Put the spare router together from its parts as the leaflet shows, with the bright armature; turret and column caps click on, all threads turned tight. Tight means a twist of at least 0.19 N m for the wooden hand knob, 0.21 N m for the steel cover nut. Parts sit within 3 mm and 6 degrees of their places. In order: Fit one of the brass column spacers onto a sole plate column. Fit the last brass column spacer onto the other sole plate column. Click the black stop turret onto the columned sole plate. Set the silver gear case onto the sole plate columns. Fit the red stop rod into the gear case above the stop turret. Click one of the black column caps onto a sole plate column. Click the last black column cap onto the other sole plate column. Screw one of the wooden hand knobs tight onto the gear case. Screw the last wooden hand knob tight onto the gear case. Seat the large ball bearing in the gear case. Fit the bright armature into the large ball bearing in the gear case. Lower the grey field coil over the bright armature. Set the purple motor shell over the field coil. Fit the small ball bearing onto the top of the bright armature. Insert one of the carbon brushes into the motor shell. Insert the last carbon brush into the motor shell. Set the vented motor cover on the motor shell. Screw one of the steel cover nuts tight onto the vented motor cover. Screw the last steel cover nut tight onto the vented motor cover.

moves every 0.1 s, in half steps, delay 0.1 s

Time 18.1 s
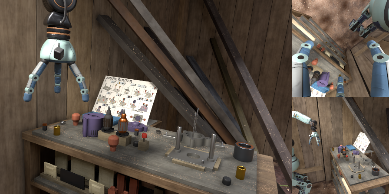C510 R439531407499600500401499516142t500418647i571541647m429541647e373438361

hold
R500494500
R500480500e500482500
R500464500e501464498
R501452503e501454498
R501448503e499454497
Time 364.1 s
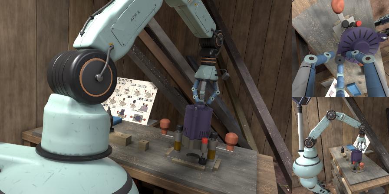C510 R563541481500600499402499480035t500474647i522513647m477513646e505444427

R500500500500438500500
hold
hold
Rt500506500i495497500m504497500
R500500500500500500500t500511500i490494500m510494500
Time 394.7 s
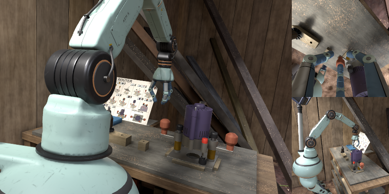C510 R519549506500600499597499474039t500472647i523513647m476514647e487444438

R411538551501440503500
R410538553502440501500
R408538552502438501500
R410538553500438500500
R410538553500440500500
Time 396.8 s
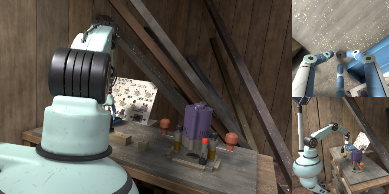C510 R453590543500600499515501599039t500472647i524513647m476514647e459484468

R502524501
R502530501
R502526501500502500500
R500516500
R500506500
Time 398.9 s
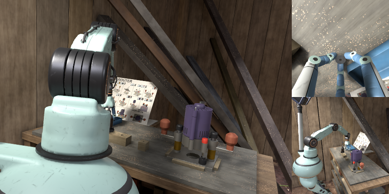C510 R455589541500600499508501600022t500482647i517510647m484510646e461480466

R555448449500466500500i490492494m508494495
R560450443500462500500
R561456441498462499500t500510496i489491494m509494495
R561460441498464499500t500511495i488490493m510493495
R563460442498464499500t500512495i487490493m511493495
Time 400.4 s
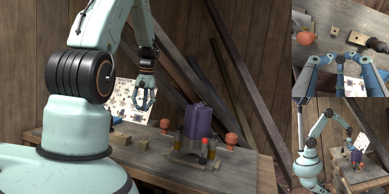C510 R503556497499600500421499561021t500482647i517510646m484509646e481438433

R563460442498462499500
R564458440498462499500t500511495i489490493m509494495
R562460440498464499500t500512495i487489493m510493495
R562460440498464499500
R564460440500462500500
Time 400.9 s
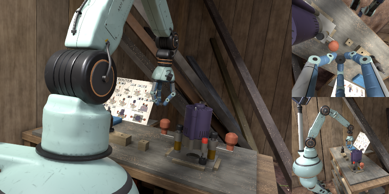C510 R522544479499600499404499528021t500481647i517509646m484509646e484431419

R564460440500462500500
R563462442499462497500
R564464440499462497500
R564470440498464499500
R560478443498466499500
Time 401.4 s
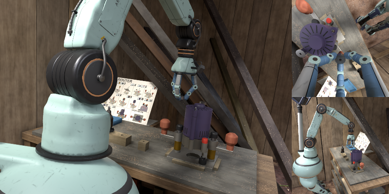C510 R540533464499600500400499492021t500481647i517509647m484509646e487428411

R547496456498472499500
R531514471498480499500t500510495i489491493m507494496
R516526486498490499500t500509496i490491494m506495497
R506528496500496500500i491492495m505496497
R500518500
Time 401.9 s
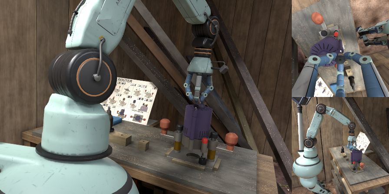C510 R549535455499600499404499474021t500481647i516509646m484509646e491429410

hold
hold
hold
hold
R500500500501494498500
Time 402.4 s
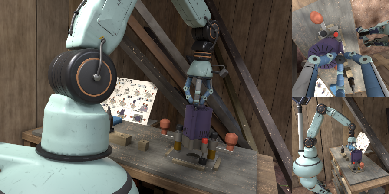C510 R549537455499600500404499473022t500481647i516509646m483509646e491429411

R500500500501488498500
R499502497498484499500
R499504497498482499500
R498508499500488500500
R498510499500494500500
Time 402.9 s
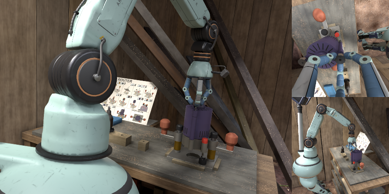C510 R549538455500600499408500461022t500481647i516509646m483509646e490429411

R500512500
R502512501
R500510500
R500508500
R500506500
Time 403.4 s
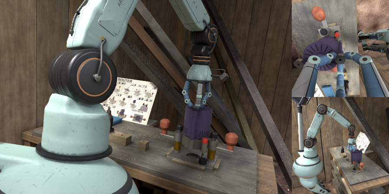C510 R549541455500600499408500460022t500481647i516509646m483509646e491429411

Rt500510496m505496498
Rt500511495i490490494m506495497
Rt500512494i489490493m508494496
R500502500502508501500t501513494i488489492m510493495
R500502500502546501500
R500502500500588500500i488489493m509493496
R500502500500606500500
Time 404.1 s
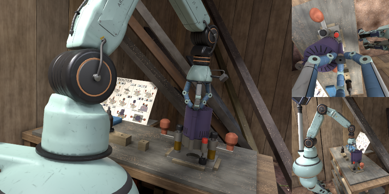C510 R549541455500600500404500474021t500482646i517509646m484509646e492429411

R500502500502610501500
R500502500502612501500
R500502500500612500500
R500502500500610500500
R500502500502610501500
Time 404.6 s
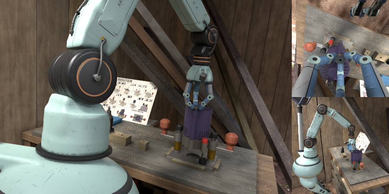C510 R549541455500600500427501568021t500481646i517509646m484509646e492429412

R498502499502612501500
R498502499500612500500
R500502500500610500500
R500502500502612501500
R498502499502612501500
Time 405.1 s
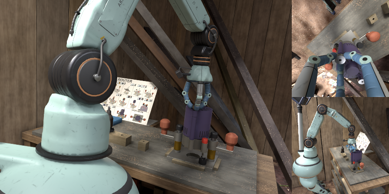C510 R549541455501600499520501598021t500482646i517509646m484510646e492430412

R498502499502612501500
R497502501502610501500
R497502501500612500500
R498502499500610500500
R500502500502610501500
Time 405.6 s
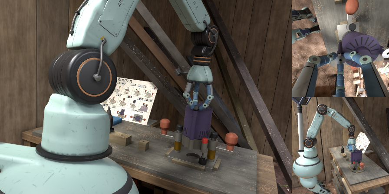C510 R549541455500600500595500532021t500482646i517509646m484510646e492430412

R499502502503610499500t501512495i487490493m508491495
R499502502501612498500
R499502502500612500500
R499502502502610501500
R500502500502610501500
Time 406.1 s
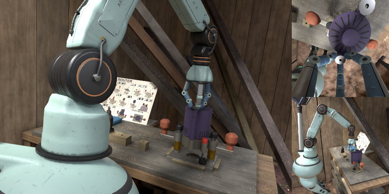C510 R549541455500600499576499435021t500482646i516510646m484509646e492430412

R500500500502610501500
R499502502500610500500
R499502502500610500500t501509496i490492495m507494497
R500502500501610498500t500503499i497497499m502498499
R500502500501604498500t500499500i501500500m499500500
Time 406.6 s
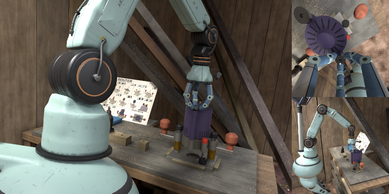C510 R549541455500600500484500401021t500482646i517510646m484509646e492430412

R500502500500566500500t500497500i503502500m497501500
Rt500495500i504503500m495502500
Rt500495500i504503500m495503500
Rm497502500
R500498500500492500500
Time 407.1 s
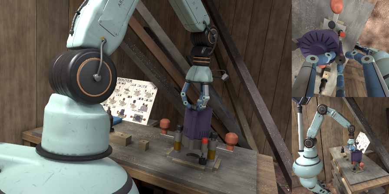C510 R549541455500600500439500421032t500476647i521512647m479512646e492430412

R500498500500454500500
R500500500500412500500
R500500500500394500500
R500500500498390499500
R500500500498388499500
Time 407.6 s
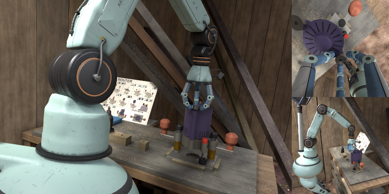C510 R549541455500600500499500400035t500474647i522513647m478512646e491429412

R500500500500388500500
R500500500499388502500
R500500500498390499500
R500500500498388499500
R500500500500388500500
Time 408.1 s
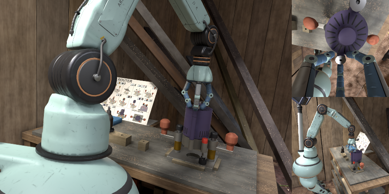C510 R549541455501600500580499439035t500474647i522513647m478512646e491429412

R500500500499390502500
R500500500497388501500
R500500500498388499500
R500500500500388500500
R500500500500388500500
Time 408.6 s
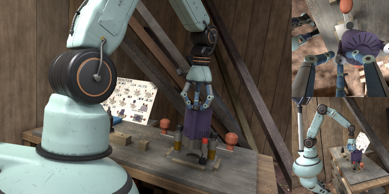C510 R549541455500600500592500539035t500474647i522513647m478512646e492429412

R500500500498388499500
R500500500498388499500
R500500500497388501500
R500500500497390501500
R500500500500390500500
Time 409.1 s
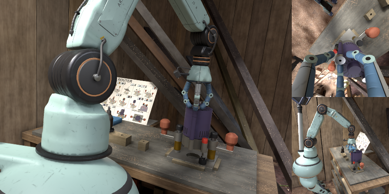C510 R549541455500600500513500599035t500474647i522513647m478512646e492429412

R500498500500388500500
R500498500498388499500
R500500500498388499500
R500500500500390500500
R500500500500388500500
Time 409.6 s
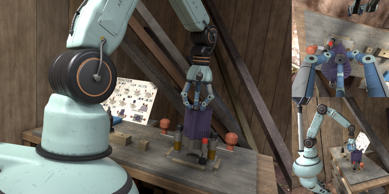C510 R549541455500600500415501553035t500474647i522513647m478512646e491429411

R500500500498388499500
R500500500498390499500
R500500500498398499500
R501500498500434500500
hold
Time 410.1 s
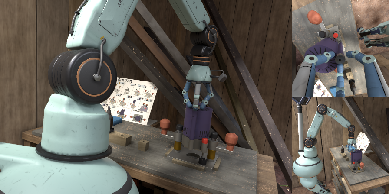C510 R549541455501600500406500465035t500474647i522513647m478512646e491429411

hold
Rt500507500i495497500m505498500
Rt500503499i498499499m501499499
Rt500507497i492495497m508496497
Rt500505500i496498500m503498500
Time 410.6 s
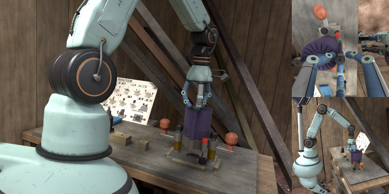C510 R549541455500600500411500455029t500478647i520512647m480511646e491429411

Rt500498501m506496501
Rt500501499i498499499m502499499
Rt500508496i490494495m509495495
Rt500513494i486492492m513493492
R502500501500506500500t500509496i490494494m509495495
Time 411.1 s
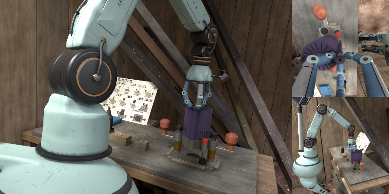C510 R549541455500600500410500455022t500480646i516509646m484509645e491429411

R500500500500546500500
R500500500500588500500m509494495
R500500500500606500500t500509496i489494494m510493494
R500500500500612500500t500510495i487493493m512492493
R500500500502612501500t500511495i485492492m514491492
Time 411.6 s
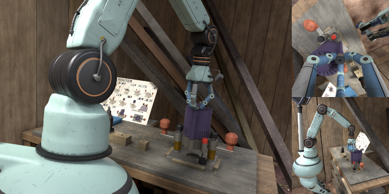C510 R549541455500600500400500508021t500481645i517509645m484510645e492429411

R500498500502612501500t500512495i484492492m514490492
R500498500500612500500
R500500500500610500500
R500500500503610499500
R501498498503612499500
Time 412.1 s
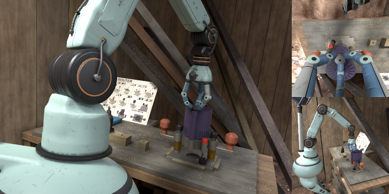C510 R549541455500600499456501590021t500481645i516509645m484510645e492430412

R501498498502612501500
R500500500502612501500
R500500500500610500500
R500498500500612500500
R501500498502612501500
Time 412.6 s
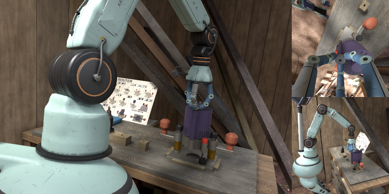C510 R549541455501600500556500583021t500482645i516509645m484510645e492429412

R501500498502612501500
R499500497502612501500
R500500500501610498500
R500498500500612500500
R498498499502612501500i484493491m514489491
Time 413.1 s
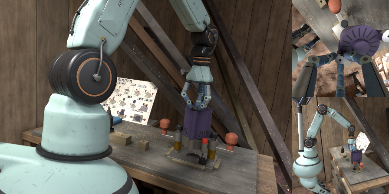C510 R549541455500600500600500494021t500481645i516509645m484510645e492430412

R498500499503612499500
R498500499501612498500
R498498499500610500500
R498500499502612501500
R498500499502612501500
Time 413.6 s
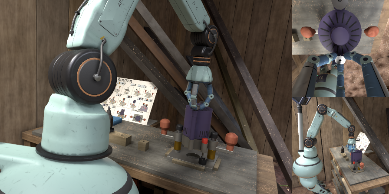C510 R549541455500600500545500411021t500481645i516509645m484510645e492429412

R498498499500612500500t500508496i488494494m510492494
R497498501500610500500t500503498i496498498m504497498
R499500502500604500500t500499500i501501500m499501500
R500500500500566500500t500497500i502502500m497502500
hold
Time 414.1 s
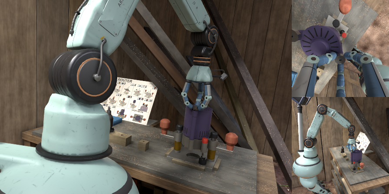C510 R549541455500600500442500418024t500480646i518510646m483511645e492430412

Ri501501500
R500500500500500500500t500499500i501501500
Rt500498501i502501501m498501501
R500500500500492500500t500498501i502501501m497501501
R500500500500454500500t500498501i502501501m497501501
R500500500500412500500
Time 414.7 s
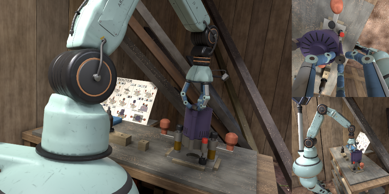C510 R549541455500600500440500420031t500476646i520512646m480512646e492430412

R500500500500392500500t500499500
R500500500498388499500
R500500500498390499500
R500500500500390500500
R500500500500388500500
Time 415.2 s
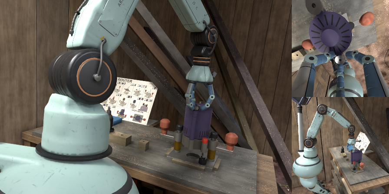C510 R549541455501600499529499404033t500475646i521512646m478513646e492429412

R500500500500388500500
R500500500498388499500
R500500500498388499500
R500500500497388501500
R500500500497388501500
